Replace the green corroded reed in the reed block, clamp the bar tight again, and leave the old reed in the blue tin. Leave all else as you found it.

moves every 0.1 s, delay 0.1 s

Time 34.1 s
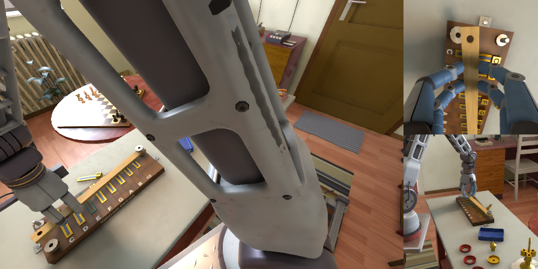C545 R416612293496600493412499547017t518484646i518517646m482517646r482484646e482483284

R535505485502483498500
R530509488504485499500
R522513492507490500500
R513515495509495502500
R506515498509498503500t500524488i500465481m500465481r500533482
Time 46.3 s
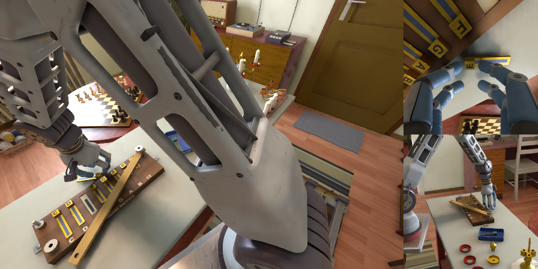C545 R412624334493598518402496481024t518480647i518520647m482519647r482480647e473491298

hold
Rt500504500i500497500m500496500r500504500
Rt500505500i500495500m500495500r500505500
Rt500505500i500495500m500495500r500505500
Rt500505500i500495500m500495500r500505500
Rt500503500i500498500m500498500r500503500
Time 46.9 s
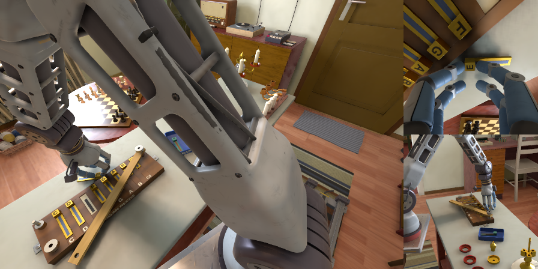C545 R412624334493598518402496481015t518485647i518516647m482515647r482485647e473491298

Rt500512494i500482492m500483492r500517492
Rt500523488i500467481m500469482r500531482
Rt500526485i500463476m500467478r500533478
Rt500524487i500465479m500474484r500526484
Ri500465479
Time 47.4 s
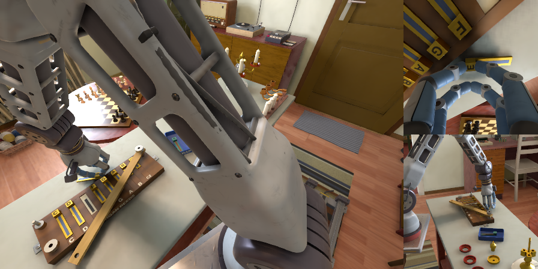C545 R412624334493598518402496481009t518488646i518513646m482505642r482495642e473491298

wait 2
R500495500i500465480
R500487500
R500472500
R500461499500502499500
R501459497501514499500t501523488i500466480m500476485r500524485
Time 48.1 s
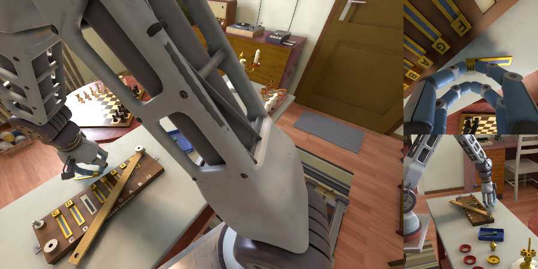C545 R412617334493598518402496481009t518488646i518513646m482505643r482495643e479487296

R503466495502528499500
R505480492503542499500
R505492489503550499500
R504500488503554498500
R504500487502555497500
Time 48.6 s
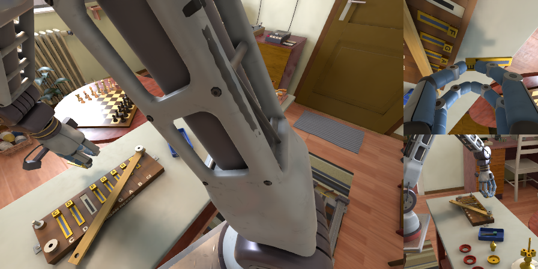C545 R414605331505598521406497535009t519488646i518513646m482505643r482495643e480485292

R503500486502556497500
R502499485502556497500
R501500484501556497500
R500500485500555497500
R498499485500555496500
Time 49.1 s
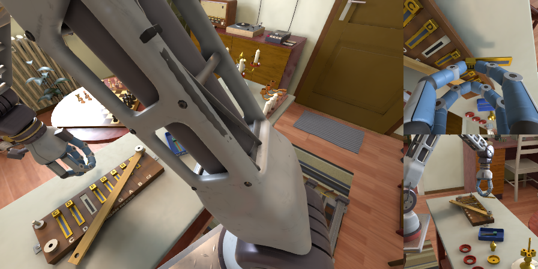C545 R416605322527596505487498599009t519488646i518513646m482505643r482495643e472491294

R497499486499555496500
R497500486499556497500
R496500487498556498500
R495500488498555498500
R495499489497555498500
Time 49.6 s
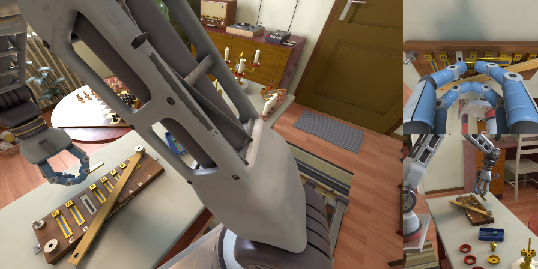C545 R415605314524595479569499572009t519488646i518513646m482505643r482495643e472492298

R495499490497555499500t499522489i501467481m500476486r500524486
R495499491497555500500
R495499492497555500500
R495501493498554500500
R497507494498547501500
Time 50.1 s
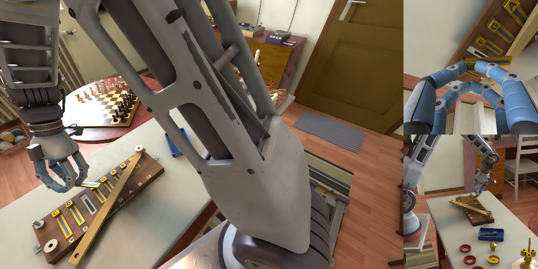C545 R411604308490593463596499473009t518488646i518513646m482505643r482495643e483485298

R498513495499537501500i501468482m500477486r500523486
R499520498499522501500t501521489i501468482
R500522499i501468482
R500516501m500478487r500522487
R500506500
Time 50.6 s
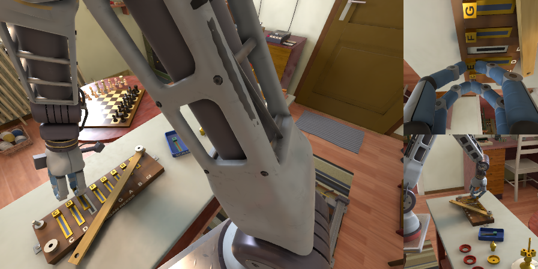C545 R409612307473591470575500434009t518488646i518513646m482505643r482495643e483485297

R500501500501500500500
hold
hold
R500504499500497500500
R500508498500495500500
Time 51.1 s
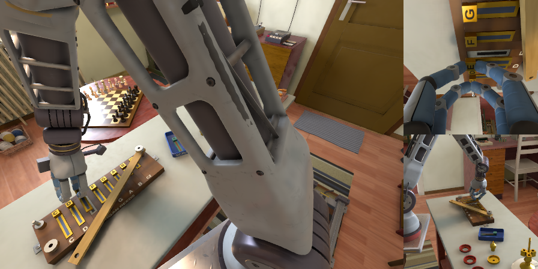C545 R409614307474592470575500434009t519488646i518513646m482505643r482495643e482486298

R500509498500496500500
R501506499500498500500
R501505499500498500500i501468482r500523487
R501504500500498500500i501468482
R501502500i501468482
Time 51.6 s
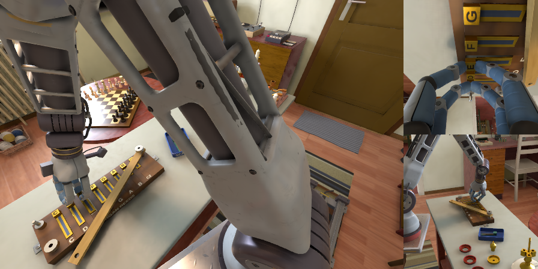C545 R410617306475592469579500439009t519488646i518513646m482505643r482495643e479488299

R502501501500499499500i501468482
R502502501502499498500i502468482
R501503501504499497500t499516493i501475488m500483491r500518491
R500501500t500506498i500491497m500494497r500506497
Rt500499500i500500501m500501500r500500499
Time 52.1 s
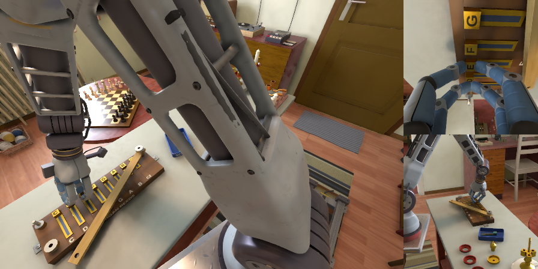C545 R410618307479593471580500440010t518487646i518513646m482505643r482495643e479488298

R500501500i500501500r500499500
hold
Rt500500499i500501500m500500499r500499500
Rt500497500i500503500m500502500r500498500
Rt500496500i500504500m500503500r500497500
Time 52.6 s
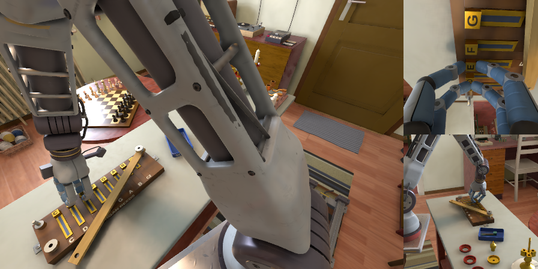C545 R410618307479594472580500440014t519485646i518515646m482507643r482492644e479488298

Ri500505500
Rt500499500m500503500r500497500
hold
hold
Rt500501500
hold
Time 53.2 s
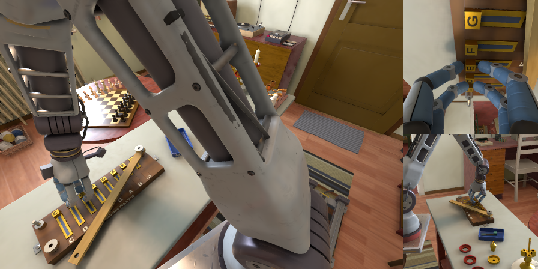C545 R410618307479593472580500440021t519483646i518519646m482511644r482488644e479488298

hold
R500486500500499500500
R500473499500495499500t500498500i500502501m500504501r500496501
R503472496501478498500t500494500i500505501m500510502r500490502
R505483493503460498500t500492500i500506500m500513502r500488502
R507492490504449498500m500511502r500490502
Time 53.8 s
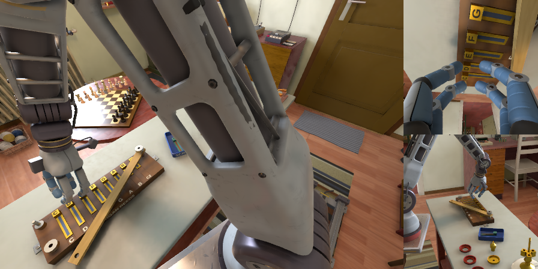C545 R412609305490594469594499466030t519477646i518523647m482519645r482481645e481486296

R508497489504446499500r500494501
R508500489504446499500
R509500488504446500500r500498500
R509500488505446501500
R510500488504446502500
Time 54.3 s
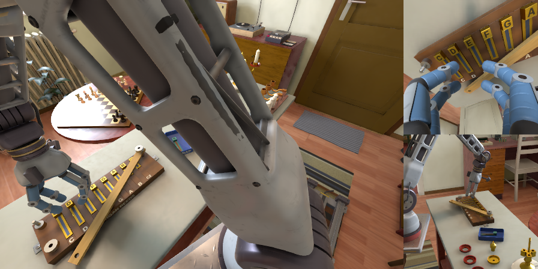C545 R417608299517597481581497558035t519474646i518526646m482525646r482474646e476487290

R511500488503446503500
R511500488503446504500
R511499488502446505500
R512500488501446505500
R512500488500446505500
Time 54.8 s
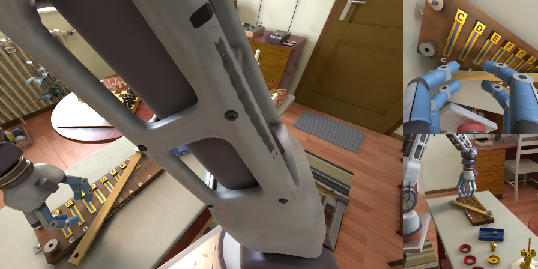C545 R423608294516599504498496600035t519474646i518526646m482525646r482474646e481483281

R512500489500446505500
R512500489499446505500
R513500490498446505500
R513501490497446504500
R511504491496449503500
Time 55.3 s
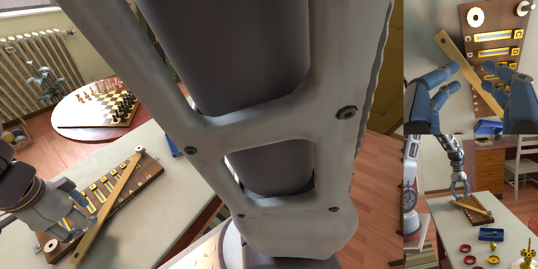C545 R428608289501599511423493563035t519474646i518526646m482525646r482474646e491478276

R508513494497464502500
R504520497498481502500
R502517499499492501500
hold
hold
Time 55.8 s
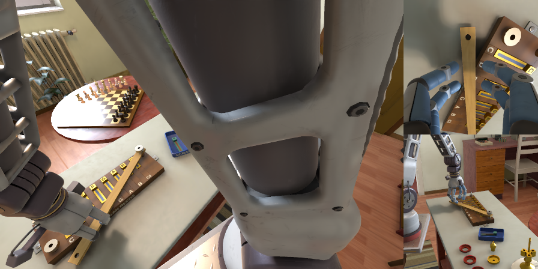C545 R430615287493600507403492523035t519474646i518526646m482525646r482474646e492478277

hold
R500507500
R501513500
R501514500
R500510500i500499500m500499500r500501500
R500506500t500504500i500496500m500495500r500505500
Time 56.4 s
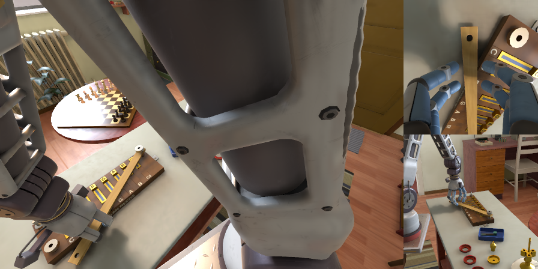C545 R431619287493600507403492523035t519474646i518526646m482525646r482474646e489479277

R500503500t500507500i500492500m500492500r500508500
Rt500510500i500490500m500490500r500511500
Rt500502500i500496499m500496499r500504499
Rt500510496i500484494m500483493r500516493
Rt500520491i500471486m500470485r500529485
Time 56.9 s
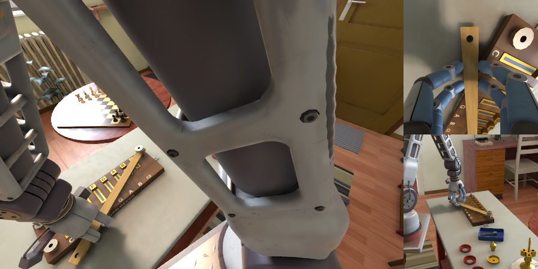C545 R431620287493600507403492523021t519481646i518519646m482519647r482481647e487480277

R500499500500500499500t500526487i500465480m500463479r500537479
R500497500499500498500i500466481r500536480
R499494501497500498500t500524488m500465480
R499488502494501497500
R497483502491502496500
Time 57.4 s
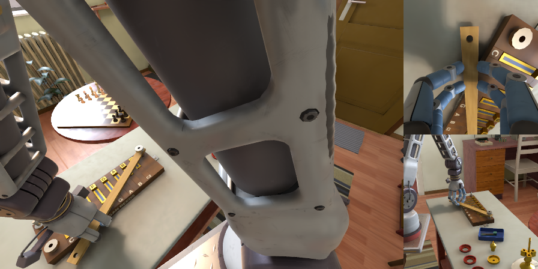C545 R431619287495600505403494523017t519483645i518517645m482517645r482483645e488480278

R489484505492505498500
R480489508495509500500
R473494511497513500500
R470497513499515500500
R469499515500516500500
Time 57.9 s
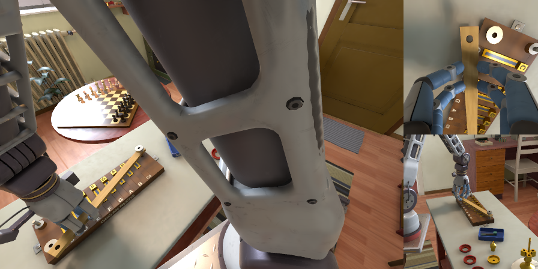C545 R423613289498600494406500535017t519483645i518517645m482517645r482483645e487480282

R469499517500516500500
R471500518500516500500
R473500518500515500500
R480500514501511500500
R486500510501507501500
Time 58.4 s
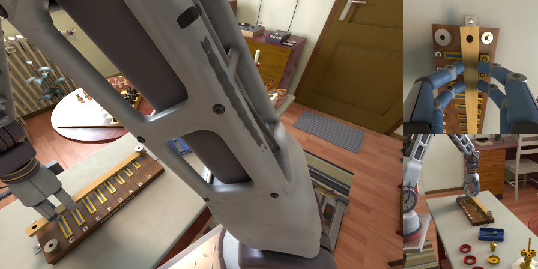C545 R408612298496600494420501559017t519483645i518517645m482517645r482483645e478486286

R493500505501504501500
hold
hold
hold
R501500499
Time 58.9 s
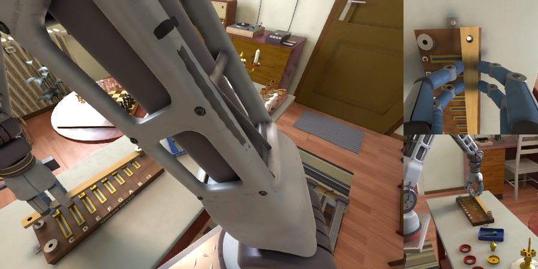C545 R404612300495600495424500565017t519483645i518517645m482517645r482483645e476487287

R501502499
R500504499501499499500
R499506499502499498500
hold
hold
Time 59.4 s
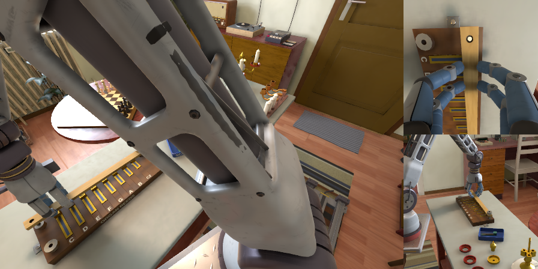C545 R404614300497600496423500564017t519483645i518517645m482517645r482483645e474488286

R500500500
hold
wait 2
R500505500502500498500
R500511499504500497500t500518491i500474487m500472486r500527487
R499510499503500497500t500506498i500490497m500490497r500510497
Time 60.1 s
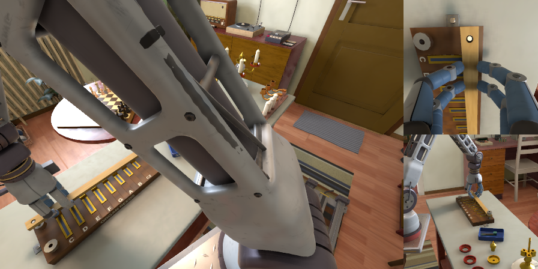C545 R404616300498600498423500564017t519483645i518517645m482517645r482483645e474488286

R500505500t500499500i500500501m500500501r500500501
Ri500501500m500501500r500499500
hold
R500501500t500499500i500500499m500500499r500500499
Rt500497500i500502500m500502500r500498500
Rt500493500i500507500m500507500r500493500
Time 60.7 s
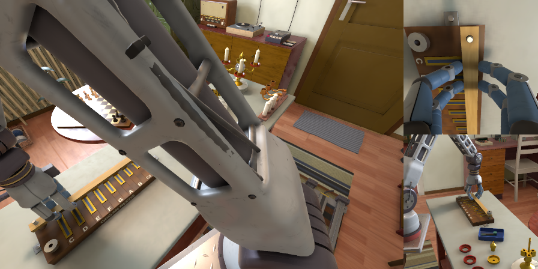C545 R404618300500600500423500564022t519480646i518519645m482519646r482481646e471490286

Rt500493501i500508501m500508501r500492501
Ri500506501r500494501
R500495500
R500481500m500501500
R500472499500494500500
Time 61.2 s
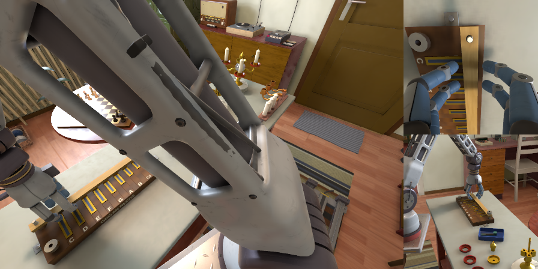C545 R404615300500600500423500564037t519473647i518527646m482527647r482473647e473489285

R499473496500478500500
R499483493500461500500
R499492490500451500500
R498499488500448500500
R497501486499447500500
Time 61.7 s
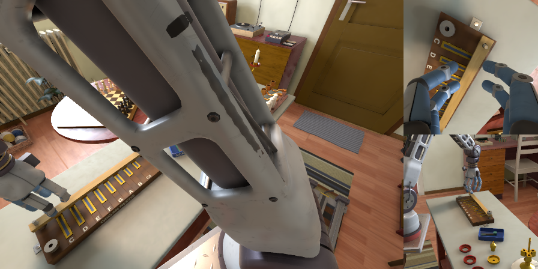C545 R404607297500600500401500513037t519473647i518527646m482527647r482473647e477486283

R498501485499446500500
R498501484500446500500
R499501482500446500500
R500501481499446500500
R501500480499446500500
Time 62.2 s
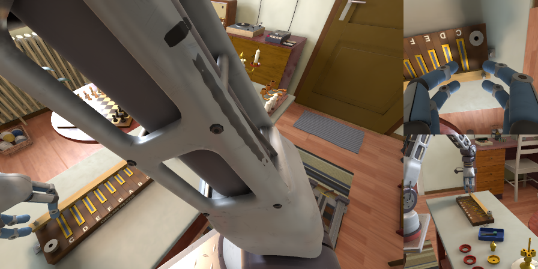C545 R403607287500600500440500420037t519473647i518527646m482527647r482473647e476486279

R502501480499446501500
R504502479499446501500
R506504479500447500500
R506508481500453500500
R504517487500469500500
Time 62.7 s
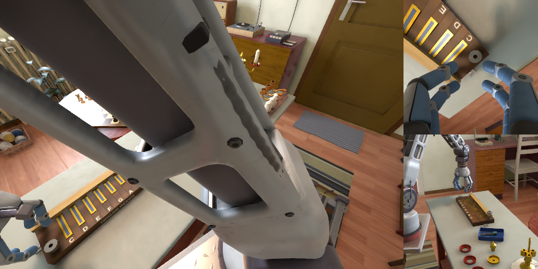C545 R405609277500600500528500404037t519473647i518527646m482527647r482473647e477485275

R502521494500485500500
R501514498500495500500
hold
hold
hold
R500506500500499500500
